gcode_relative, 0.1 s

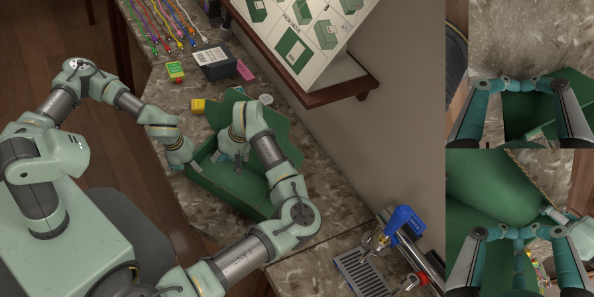R 535 42 110, 5 28 -96, -37 90 24, 1, tips 0 -9 133, 8 3 133, -7 2 133. L 487 138 8, 32 -12 -94, 83 52 21, 7, tips 0 8 132, 5 -3 132, -18 -10 133. Base. Camera -51 -444 1075, 48 41 -77, 71 -70 7

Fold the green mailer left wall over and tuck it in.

T1 G91 G1 X-10.8 Y-17.5 Z2.9 A1.3 B1.0 C-2.4 S0.9
T1 M100 (thumb) 0.0 -3.4 -0.6
T1 M100 (index) 3.1 2.0 -1.4
T1 M100 (middle) -1.0 -0.1 -0.2
T2 G91 G1 X-2.0 Y0.5 Z-0.1 A0.0 B0.1 C-2.0 S0.0
